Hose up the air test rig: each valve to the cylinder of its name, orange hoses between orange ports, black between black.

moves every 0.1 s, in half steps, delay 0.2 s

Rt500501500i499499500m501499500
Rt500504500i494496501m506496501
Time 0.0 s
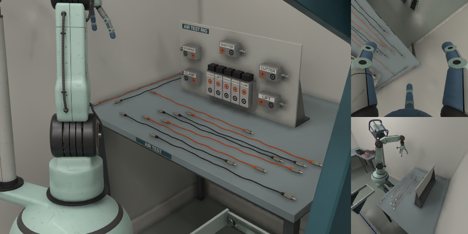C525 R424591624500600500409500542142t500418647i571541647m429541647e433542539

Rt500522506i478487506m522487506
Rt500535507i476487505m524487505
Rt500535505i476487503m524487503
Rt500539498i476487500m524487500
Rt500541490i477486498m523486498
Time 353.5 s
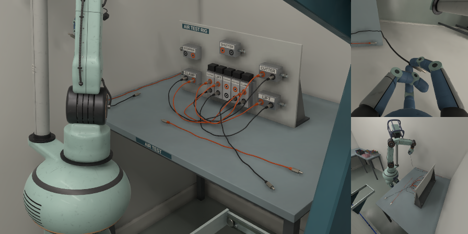C525 R407605659458590488414456474016t500527599i509504644m491504644e438541581

R548518496491532495500
R547518495491534495500
R545518496493534496500
R545518496493534496500
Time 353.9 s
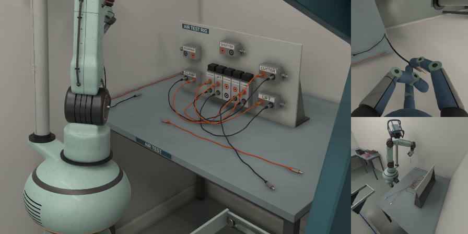C525 R418609659458591493409458500016t500527599i509504644m491504644e438540578

R545516496493534496500
R544516495493532496500
R542516496493532496500
R544516498493534496500
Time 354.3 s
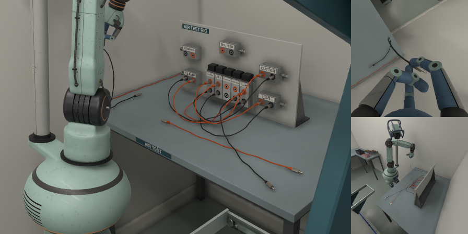C525 R428613658459591498412461526016t500527599i509504644m491504644e438540575

R545518496493536496500
R545516496493534496500
R542516496493532496500
R541516498494534497500
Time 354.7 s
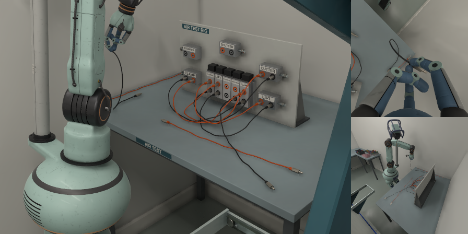C525 R438617657461592504421465550016t500527599i509504644m491505644e438540574

R542516496494534497500
R544516498494534497500
R544518498494536497500
R544518498494536497500
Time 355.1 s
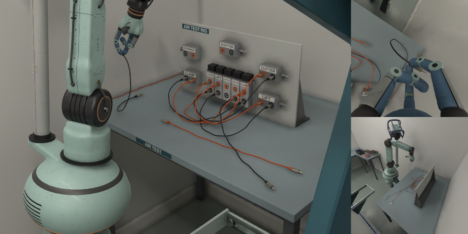C525 R448620657465593509436469571016t500527599i509504644m491505644e438540574

R544516498494534497500
R545516499494532497500
R545518499493534499500
R545518499493536499500
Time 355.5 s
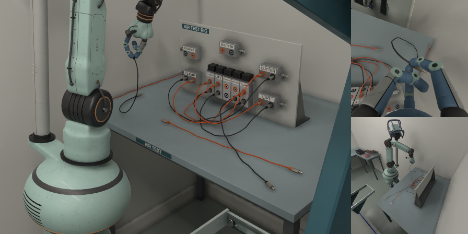C525 R458624657469594514457473586016t500527599i509504644m491505644e439540575

R547518500494536497500
R547520500496534499500
R547520500496534499500
R547520500496534499500
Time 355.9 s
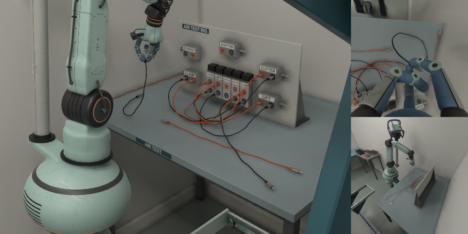C525 R468629657473595517482478596016t500527599i509504644m491505644e440540577

R550522500494534500500
R550522500494534500500
R552524503496536499500
R552524503496536499500
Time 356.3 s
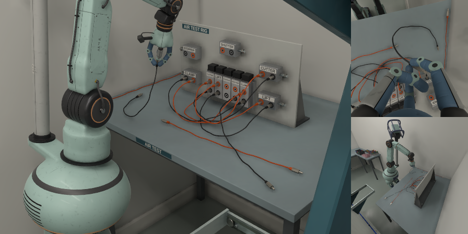C525 R479633657478596519508482598016t500527599i509504644m491505644e444542581

R554526502496534499500
R555528503497534500500
R558530506496534502500
R560532507497536500500
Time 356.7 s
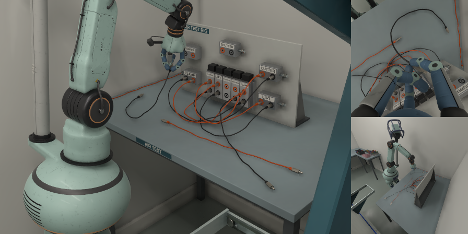C525 R491639658483596522534485593016t500527599i509504644m491505644e449544585

R562536507497536500500
R564538508497534500500
R570546511496534502500
R571552513496532502500
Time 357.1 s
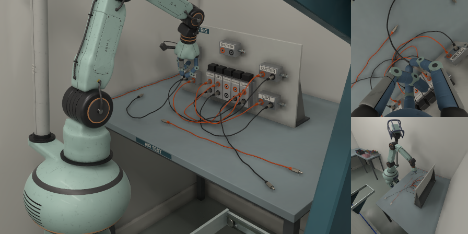C525 R505647660488597523557488581016t500527599i509504644m491505644e457548592

R574560515497528500500
R568562518497520500500
R560562518499510501500
R549558519499504501500
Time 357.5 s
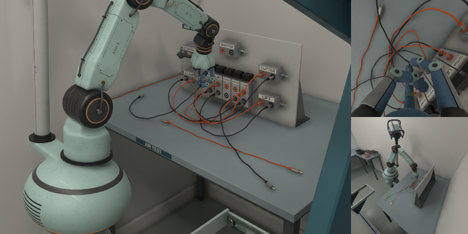C525 R521660664491597522573492568016t500527599i509504644m491505644e469557600

R539552518
R530546518500502500500
R522538515500502500500
R516530512
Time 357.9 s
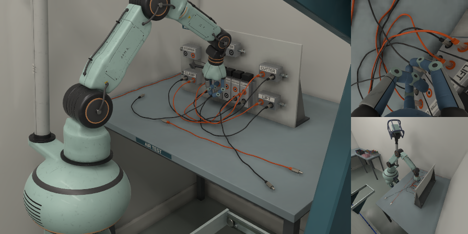C525 R530671668490597521575493566016t500527599i509504644m491505644e478566607

R510522510
R506514508
R503506506
hold
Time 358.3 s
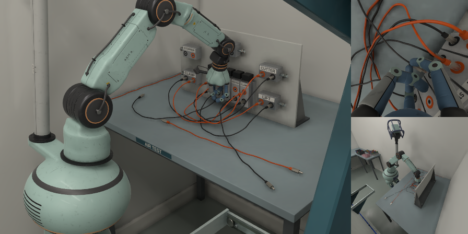C525 R532677670490597521575493566016t500527599i509504644m491505644e482571609

hold
hold
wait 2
R504500504t500501501
R509498505500498500500t500501502
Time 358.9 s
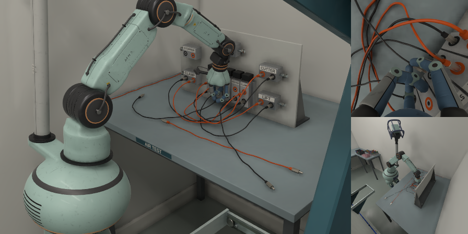C525 R533677670490597521575493566016t500527599i509504644m491505644e482571609

R510498507t500501502
R510498510t500500502
R509500508
R507504504t500500499
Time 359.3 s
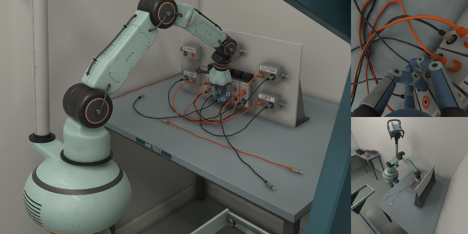C525 R535676672490597521575493566016t500528601i509504644m491505644e483573610

R507506501
R507508501
R507506501
R506506503
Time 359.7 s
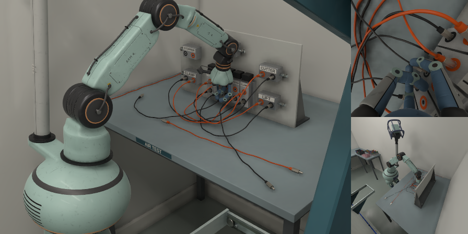C525 R536678673490597521575493566016t500528600i509504644m491505644e484575611

R507504504
R506502506
R504498504500500497500
R504496504503500494500
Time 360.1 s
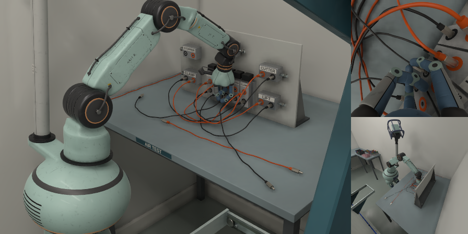C525 R537678673490597521575493566016t500528600i509504644m491504644e485576612

R503494503507502493500
R501492501508504491500
R503490500510504490500
R503490500510502490500
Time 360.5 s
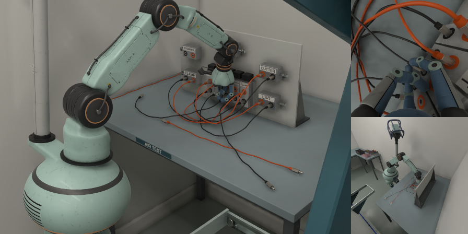C525 R538677674495597524575487565016t500528600i509502644m491503644e483573611

R503490500510502490500
R503490500510504490500
Rt500500501
hold
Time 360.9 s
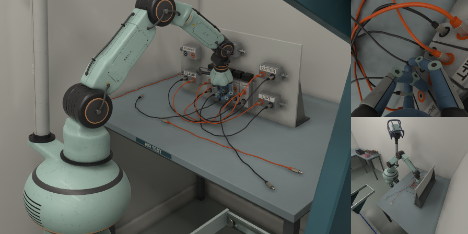C525 R538676674503595531575477562016t500528600i509501643m490501643e480569608

R503498503t500500502
R503498503501500499500
hold
Rt500500498
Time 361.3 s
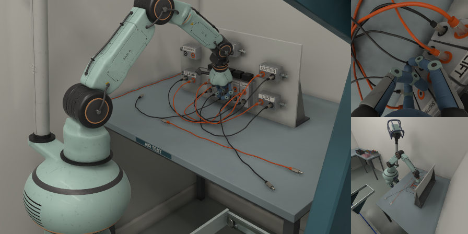C525 R538675674504595532575476562016t500528602i509501643m490501643e480568608

hold
R502500504507502493500
R503500506512504487500
R504500504514506486500
R506500506512504484500
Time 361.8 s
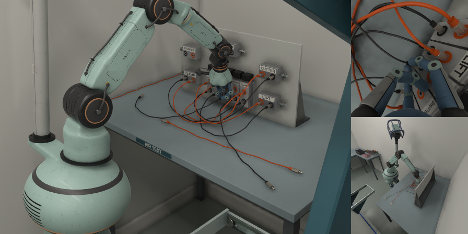C525 R538675674507593535575472560016t500528600i509500643m490500643e479567607

R507498507511504486500
R510498510510504490500
R512498511506502494500
R513496510504502496500t500500502
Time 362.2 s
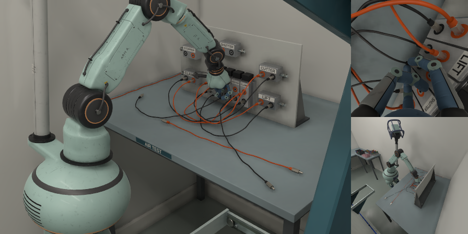C525 R539675675517589542573460555016t500528600i509498642m490499642e477564605

R513496510t500499500
Rt500499499i496508501m504509501
R509498508501500499500i497509502
Ri497510502m503510502
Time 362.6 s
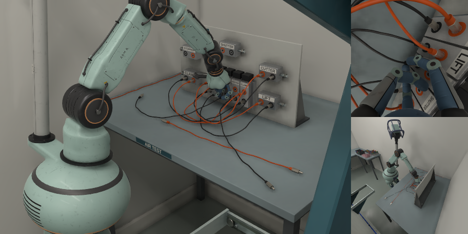C525 R540675675519588544573457554017t500528601i509495641m490496641e477565605

R507498507
R503500503500500500500
R499500499499500501500
R496502496499500501500
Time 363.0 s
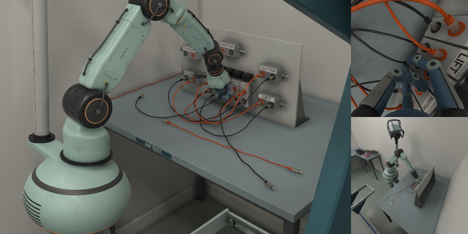C525 R539675675519588544573458554016t500527600i510496642m490496642e477564605

R494502494499500501500
R493502493497498503500
R491502492497498503500m504503499
Rt500500499i496500498m504500498
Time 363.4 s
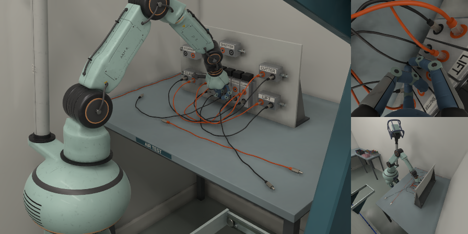C525 R538675674517589542573460555016t500527600i510503644m490503644e476564605

R497500497499500501500i496498498m503498498
hold
Rt500501501i497498499m504497498
Ri498499499m505496497
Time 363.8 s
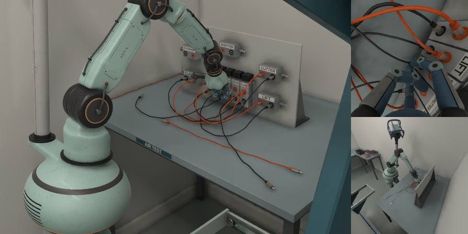C525 R537675673516590541573461556015t500527599i508505644m491505643e476563605

Rt500501502i507504499m493504499
Rt500500502m493505499
Rt500500502i509505501m491506501
Ri505503503m494504504
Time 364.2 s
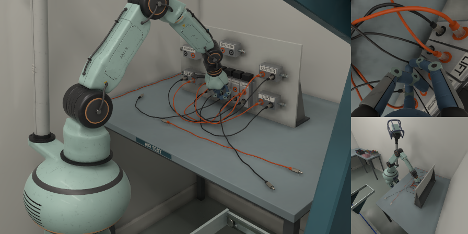C525 R537676673516590541573461556017t500528600i510505643m491504641e476563605

Rt500500498i502501503m498501503
Ri500500503m500500503
Rm501500502
Ri499500501
Rt500500501
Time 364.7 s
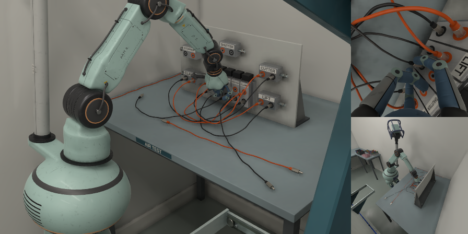C525 R537676673516590541573461556027t500528600i516509647m484509646e476563605

hold
Rt500500502
hold
Rt500500502
R500502500
R496504499501500499500
R491506497504498496500
R490506496504498496500
R491508495504498496500
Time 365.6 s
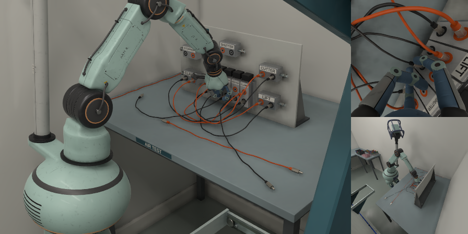C525 R536676673516589542573460556027t500528603i515509647m485509646e476563604

R494504497
hold
hold
hold
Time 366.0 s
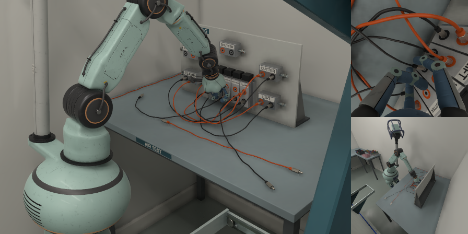C525 R535677672518588544571457556027t500528603i515509647m485509646e475562604

Ri487493494m512493495
Ri486492493m513492494
Ri487492493m513492493
Ri489494494m512493493
hold
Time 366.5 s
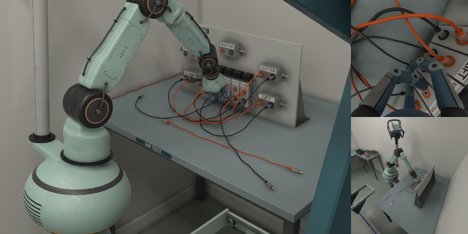C525 R535677672518588544571457556014t500528603i507503643m492504644e475563604

hold
hold
Rt500500497
hold
hold
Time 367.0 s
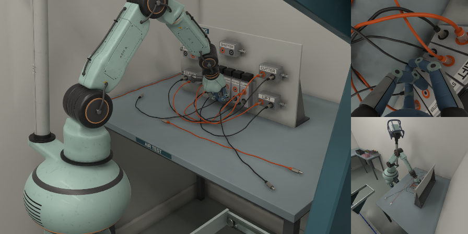C525 R535677672518588545571457556013t500528602i507502643m492503644e475563604

hold
hold
R503500500t500500501
R510498504
R513498507t500500502
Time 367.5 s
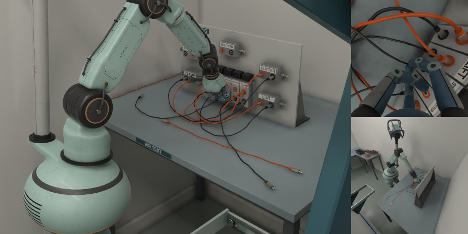C525 R535677672518588545571457556013t500528600i507501643m492502644e475563604

R514500511t500500502m516497490
R516500512
R516500515t500500498i484503492
R519500518i483505492
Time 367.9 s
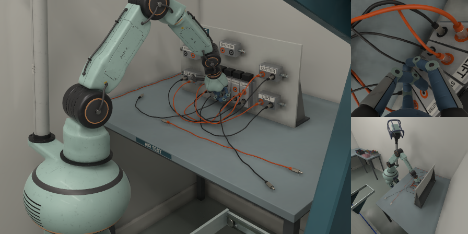C525 R538677674518588544571458556014t500528602i507494640m493495641e477564605

R520500519i484507494m514505495
R522500521i484508494m516506494
R525500523
Rt500500501
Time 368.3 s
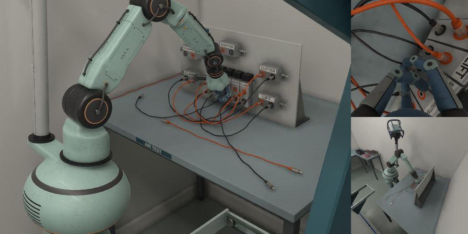C525 R539677675517588544571458556021t500528600i506487637m493488638e478566606

R520500517
hold
R517500517
hold
R520498519
R523498522
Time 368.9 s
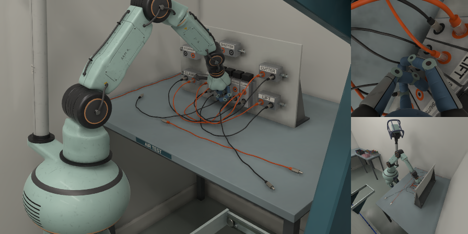C525 R540677676517588544571458556025t500528601i506484636m493485636e478566607

hold
R522500518
hold
hold
